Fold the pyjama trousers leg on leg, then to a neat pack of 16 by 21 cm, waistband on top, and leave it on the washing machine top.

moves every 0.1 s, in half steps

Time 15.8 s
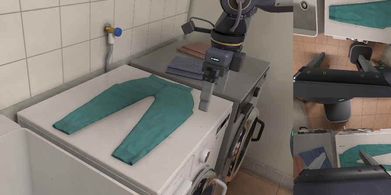C529 R587564488500600500450500413110e665505483 L546576393500600500550500586110e623504383

R504498500 L502498500
B502505500
L504498502 B506516500
B512530500
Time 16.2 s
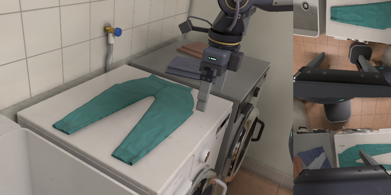C529 R585563486500600500450500414110e663505481 L545576392500600500550500586110e620504381

R496502496 B517542500
B519548500
B518546500
B515538500
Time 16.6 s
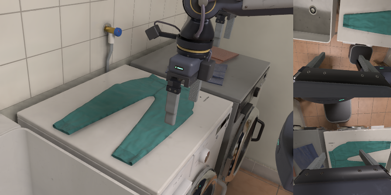C529 R565564471500600500450501413110e646505468 L525577376500600500550500586110e604504368

B510525500
B505511500
L506496504
B500500500
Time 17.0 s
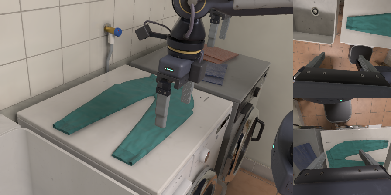C529 R563564469500600500450500413110e641504464 L522576375500600500550500586110e599504363

B501502500
B501504500
B502505500
B502506500
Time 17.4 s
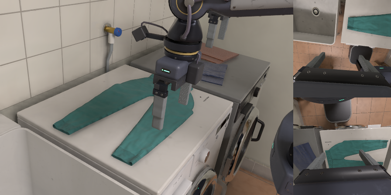C529 R561564467500600500450500414110e639505463 L521577373500600500550500586110e597504362

B502506500
B503506500
B503507500
B503508500
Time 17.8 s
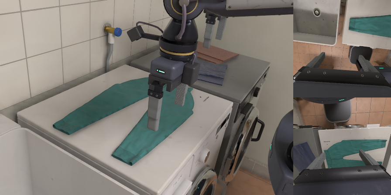C529 R558564465500600500450500414110e637505461 L518576371500600500550500586110e595504361

B503508500
B504509500
B504509500
R502498500 B504510500
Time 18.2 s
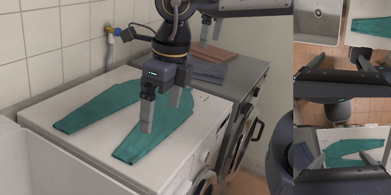C529 R555564463500600500450500414110e634505458 L515577369500600500550500586110e592504358

B504510500
B504510500
B503509500
B504510500
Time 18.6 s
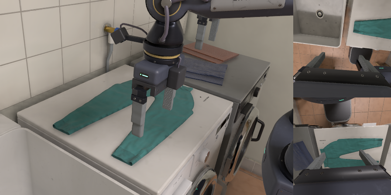C529 R551564460500600500450500414110e630505455 L511577365500600500550500586110e588504355

B504510500
B504509500
B503509500
B503508500
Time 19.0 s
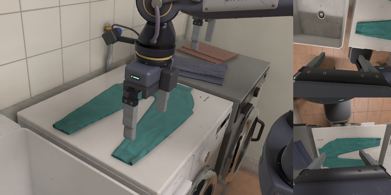C529 R548564457500600500450500414110e626505453 L508576363500600500550500586110e584504352

B503508500
B503507500
B503507500
B502506500
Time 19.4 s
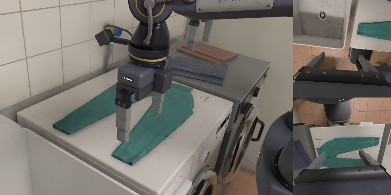C529 R545564455500600500450500413110e624505450 L505577361500600500550500586110e582504350

B502505500
B502504500
B501503500
B501502500
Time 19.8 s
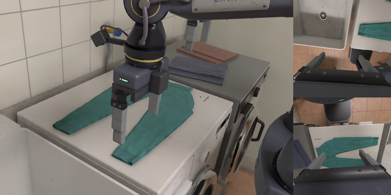C529 R544564454500600500450500414110e622505449 L503577359500600500550500586110e580504349

hold
hold
B500501500
hold
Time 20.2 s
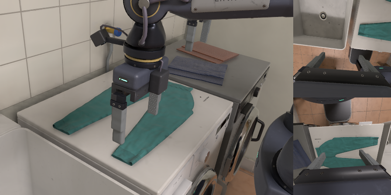C529 R543564454500600500450500414110e622505449 L503576359500600500550500586110e580504349

hold
B500501500
B501502500
hold
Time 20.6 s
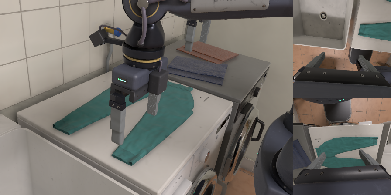C529 R543564453500600500450500413110e621505448 L503576359500600500550500586110e579504348

B501502500
B501503500
B501503500
B501503500
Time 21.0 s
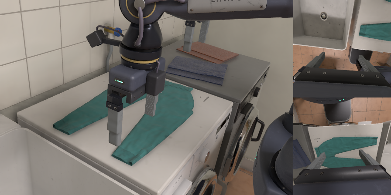C529 R542564452500600500450500413110e620505448 L502577358500600500550500586110e578504348

B501503500
B502504500
B502504500
B502504500
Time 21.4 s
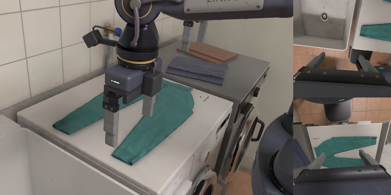C529 R540564451500600500450500413110e619505447 L500577357500600500550500586110e577504347

B501504500
B501505500
B502505500
B502505500
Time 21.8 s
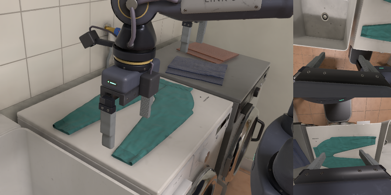C529 R540564450500600500450500414110e618505445 L499576356500600500550500586110e576504345

B503505501
B498493500
B495486501
hold
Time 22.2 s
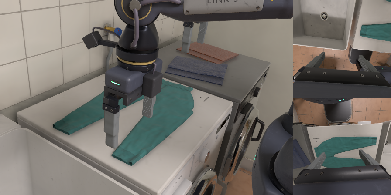C529 R542564452500600500450500413110e619505447 L502576358500600500550500586110e577504347

hold
hold
hold
hold
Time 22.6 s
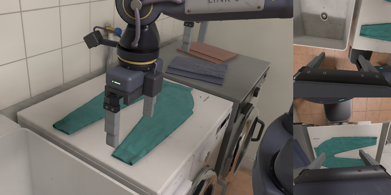C529 R541564452500600500450500414110e620505447 L501577357500600500550500586110e578504347

hold
hold
hold
hold
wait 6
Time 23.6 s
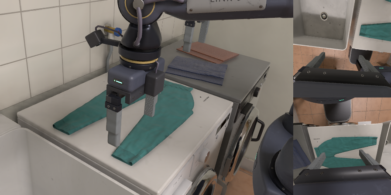C529 R542564452500600500450500414110e620505447 L501576358500600500550500586110e578504347

R496506510500498502460 L495502512500498502460
R491514520500494502460 L487508523500494502460
R485522531500492502460 L479514533500492502460
R482528537500490502500 L476518539500490502460
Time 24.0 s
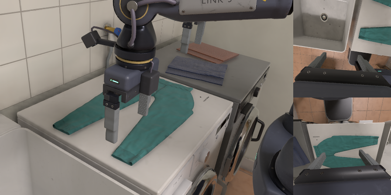C529 R540566455499600500452500412109e618506449 L499578361499600500548500588102e575505348

R480532541500488504460 L470520545500486504460
R476536545500486504460 L464522550500484506460
R472540551500484504465 L462526556500484506466
R468542555500482506500 L459528560500482506500
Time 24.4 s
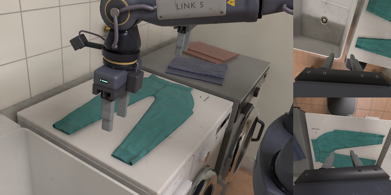C529 R534575465497600500463499407044e613508453 L490584372496600500537501593044e567508352

R466546558500480506500 L457530564500480506500
R467548560500480506500 L455532564500480506500
R467550560498480506500 L453534564498478506500
R465550562498478508500 L453534566498476508500
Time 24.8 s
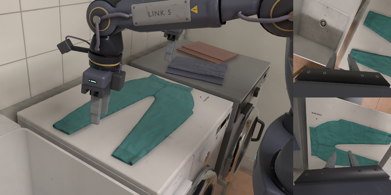C529 R525586478493600499477497403038e605513460 L480591386493600498522503598036e556513361

R465552562500476508500 L453536568500476508500
R465550560500476508500 L453536566500476508500
R464550558500474508500 L455538564500474508500
R466550556500474508500 L457536560500474508500
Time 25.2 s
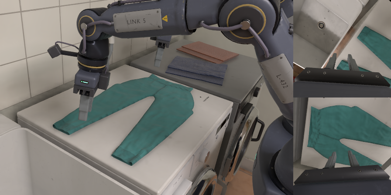C529 R518596490489599497494496400038e597521470 L470599399488599496505504600036e546521372

R470546551500476508500 L460534556500474508500
R470546549500476508500 L462534554500474510500
R472542545500476508500 L466532550500476510500
R474540541500476508500e473550531 L468532545500476508500
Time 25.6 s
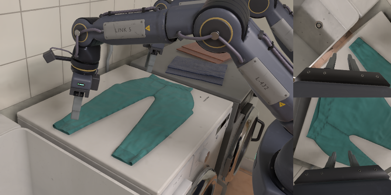C529 R510608502484599494516497401038e591531479 L460608413483598493482504598036e539530384

R478538537500476508500e475548527 L472530539500476508500
R479536533500478506500 L473528533500476508500
R481532529500478506500 L477524531500478506500
R485528525500480506500 L481524527500478506500
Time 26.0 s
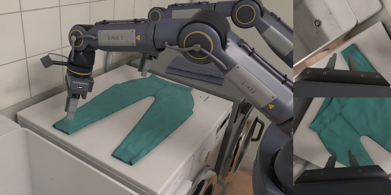C529 R504616510481598491533498406038e586541485 L454615421480597490465502594036e535540393

R487524521500482506500 L483522523500480506500
R489522519500482506500 L487520519500482506500
R491520514500484506500 L489516515500484506500
R493518512500486504500 L491514512500486506500
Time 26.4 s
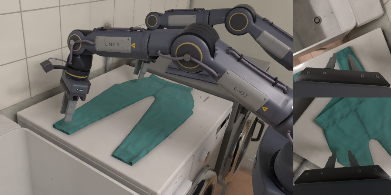C529 R501621514478597488545499411038e585548489 L450619425477597487451501587036e533548399

R494514510500490502500 L494514510500490504500
R496512508 L496512508
R498508506500498502500 L496508506500498500500
R500506504 L498504502
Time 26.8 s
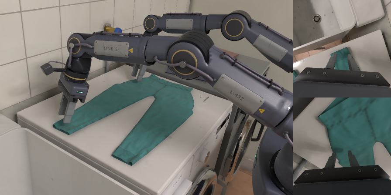C529 R500624516478597487550500413038e583553491 L448622428477596486447500585036e532553401

R500502502 L502502500
hold
L502498500
L502498500
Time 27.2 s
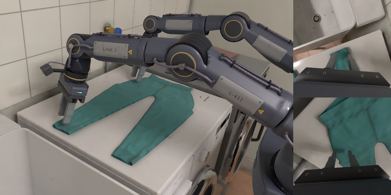C529 R499625517477597487550500413038e583554491 L448623428477596486447500585036e531554401

hold
hold
hold
R504496498 L506496498
R506496498
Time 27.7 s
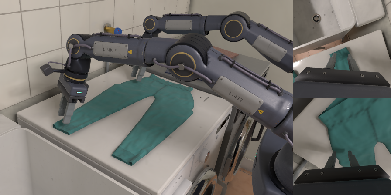C529 R499625516477597487550500413038e583554491 L448623428477596486447500585036e531554401

hold
hold
hold
R504502498 L504502500
R504504500 L504506500
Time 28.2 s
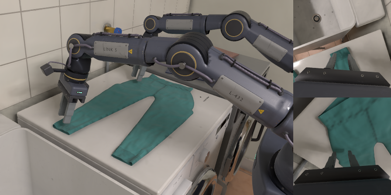C529 R500625516477597487550500413038e583554491 L448623428477596486447500585036e531553401

R502506500 L504512500
R502510500 L502516500
R502510500 L502516500
R502510500 L502514500498500502500
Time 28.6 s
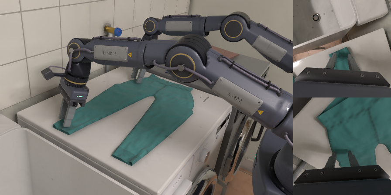C529 R500627516477597487550500413038e583555491 L448626428477596486447500585036e531555402

R502508500 L504512500
R504506500 L504510502
R504502500
hold
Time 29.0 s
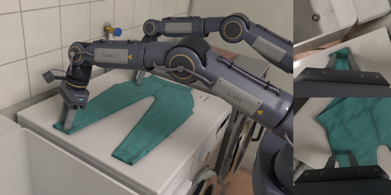C529 R500629517477597487550500413038e583556492 L448629428476596485447500585036e531556402

hold
hold
R502502498 L504500498
R502504498 L502504498
R502506498 L500506498
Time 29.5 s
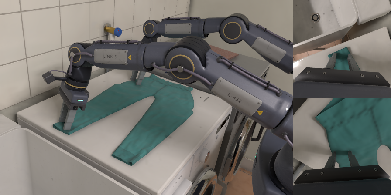C529 R499629517477597487550500413038e583556492 L448629428476596485447500585036e531556402

R502504498 L502506498
R502504498 L502504498
R500506498 L502504498
hold
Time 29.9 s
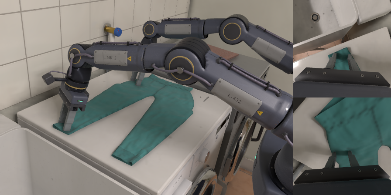C529 R499630516477597487550500413038e582557491 L448630428476596485447500585036e531557402

R502506498 L502506498
hold
hold
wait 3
R502508498500500498492 L502506498500500500492
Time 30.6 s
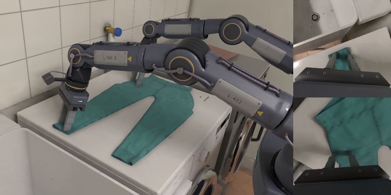C529 R499630516477597487550500413038e582557492 L448630428476596485447500585036e531557402

R504506496 L504506496
R506506494 L504504494
R506506494500500500492 L506504492
R508506492 L508506492500500498492
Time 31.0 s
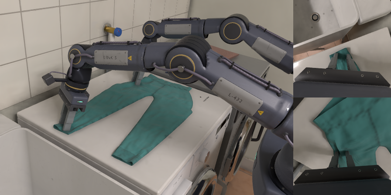C529 R499630516478597487550500413022e582556491 L448630427476596485447500585023e531556402

R508506492500500500492 L508506490
R508506490 L508504490500500500492
R508506490500500500494 L508506490
R508506492 L506506492498500500494
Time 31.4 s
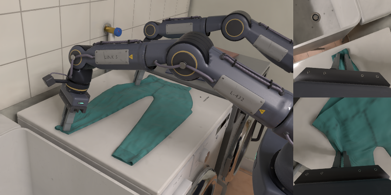C529 R500630514477597487550500413007e583553490 L449630426476596485447499585009e531553400

R506506494500500498497 L506506492
R506506496 L506506494500500498497
R506506498500500500497
R504508498 L504506496500500500497
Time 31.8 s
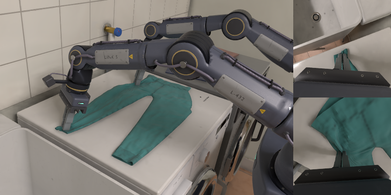C529 R501630513477596487550500413003e583552490 L449630425476596486447500585003e531552400

hold
hold
R504506498
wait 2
R506500498 L504498496500498500500
R508494498502496502500 L506490494500496502500
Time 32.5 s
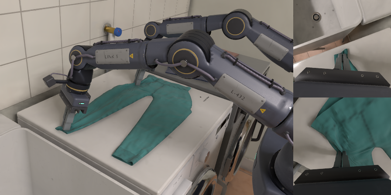C529 R501630513477597487550500414003e583552490 L450630425476596486446499584003e532552400

R508484498504494504500 L508480494502494504500
R510472496504492504500 L508470496504494504500
R510466494504490506500 L510464494504492506500
R512464493506490506500 L514464493506490506500
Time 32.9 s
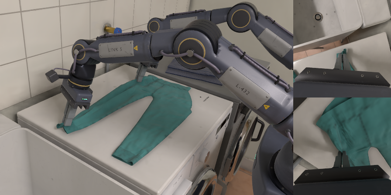C529 R502624512474596489556505417003e586545489 L451624424473595487442495581003e534545398

R518462491506488508500 L520458491506488508500
R522462489506486508500 L521458487506488508500
R527462487508486508500 L527458485506488508500
R529462483508486508500 L531460481506486508500
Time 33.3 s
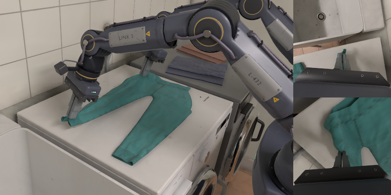C529 R507616510470595491563513424003e592534488 L456615421469594489435487575003e540533395

R533462479508484510500 L537460480508486510500
R537466478508484510500 L539464478508486510500
R541472478506484508500 L541470476508486508500
R541476476506484508500 L543474474508486508500
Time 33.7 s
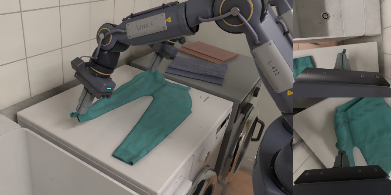C529 R515610505464593493571522433003e602523486 L464608416463593492429478567003e549521390

R541482478506486508500 L543480476506488508500
R541486476508486508500 L543486476506488508500
R537492478506486508500 L539492476506488508500
R533494481506488506500 L535494478506488506500
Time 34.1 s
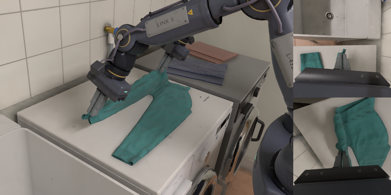C529 R523607500459591493576530442003e612515486 L473605411459591493425470559003e558513386

R529498485504490506500 L531498483504490504500
R525498485504492506500 L525500485504492504500
R522500489504494504500 L521500487504494504500
R514500491502494502500 L516500491502496504500
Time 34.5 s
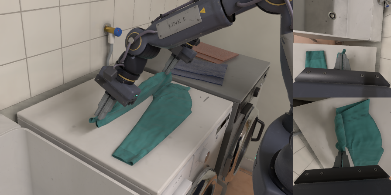C529 R528607497457590494578534447003e617512486 L478605408457590494423466554003e562509384

R508500496 L510500496
hold
hold
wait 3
L500500498
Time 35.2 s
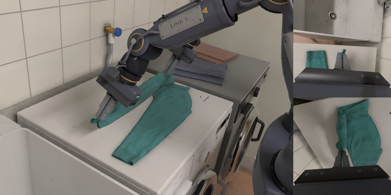C529 R528607497457590493578534448003e618511486 L479606408456590494423466553003e563509384

hold
hold
hold
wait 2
R512498495504496504500 L512496495504496504500
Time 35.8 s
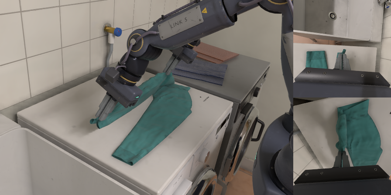C529 R528607497457590493578534448003e618511486 L479606408456590494423466553003e563509384

R524500489506492508500 L524498489506492508500
R533504483508488510500 L535506482508490510500
R539514478508486510500 L541516478508488508500
R541526476508482510500 L545528474508484510500
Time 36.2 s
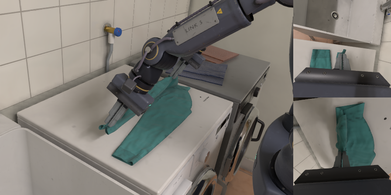C529 R535610493451587494580543458003e624509487 L486608404451587495421458544003e569506383

R543534476508480510500 L543538474509482512500
R539542478511480512500 L541548476511482512500
R533544481511482512500 L535550480510482510500
R525548485508482510500 L527552485508482510500
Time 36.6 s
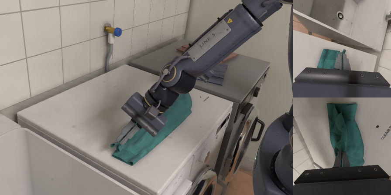C529 R543619488445583493581552474003e626510492 L494619399445583495420448530003e574507396

R518546489508484510500 L520548489508486510500
R512536493506488508500 L512538491506490508500
R508526496504490506500 L508528494504492506500
R504512498 L504514496
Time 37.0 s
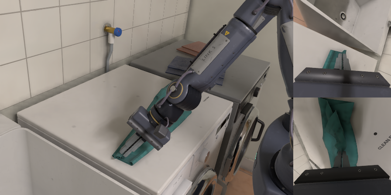C529 R545626487441581491581557482003e624515499 L496626398441580494421443522003e574515412

L502504498502498500500
hold
hold
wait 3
R500500500
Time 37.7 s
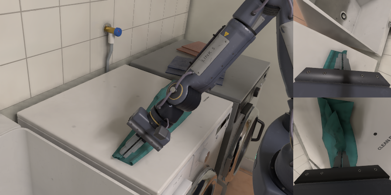C529 R545627487441580491580557483003e624516500 L496627398441581494420443521003e574515412

hold
hold
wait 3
R496492502 L496492502
R488484507 L488486509
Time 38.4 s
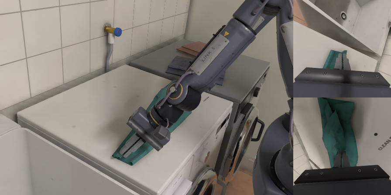C529 R544626487441580491580557483003e624516500 L496626398441581494420443521003e574515411

R480478511 L481478513
R475472513 L473470515
R469468517 L469464519
R467464519 L465462524
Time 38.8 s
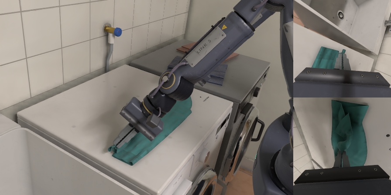C529 R539621491441581491581557483003e625515499 L490621402441581494420443521003e573512406

R465462520 L463460524e486488463
R465462518e493496488 L465460522
R467464517 L467462519
R473470515502500500500 L471468517
